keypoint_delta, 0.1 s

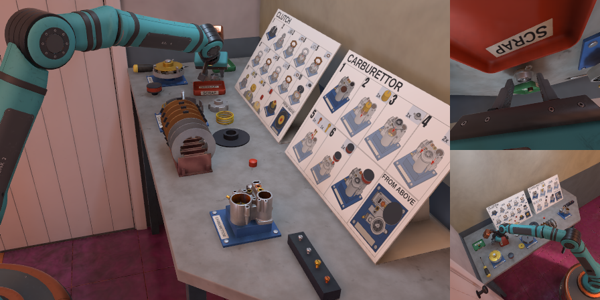R -41 555 1519, 8 73 68, -99 0 11, 48. Camera 581, 0 50 87, 100 0 0

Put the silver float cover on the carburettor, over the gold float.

R501501500471500503524500497
